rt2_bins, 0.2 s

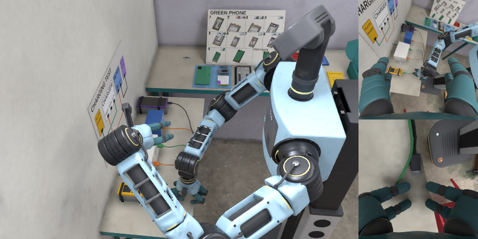R 373 55 -4, 0 0 -100, -97 25 0, 23, tips 19 -20 109, 19 20 109, -19 21 109, -19 -20 109. L 475 133 427, -3 -75 -66, -96 -15 22, 112, tips 19 66 131, 19 -66 131, -19 -66 131, -19 66 131. Base. Camera 277 731 1077, 12 -71 -69, -99 -12 -5

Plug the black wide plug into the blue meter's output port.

0 128 118 128 128 128 128 202 128 128 128 128 128 128 128 128 128 128 128 128 128 128 128 128 128 128 0 128 128 128 128 128 128 128 128 128 128 128 128 128 128 128
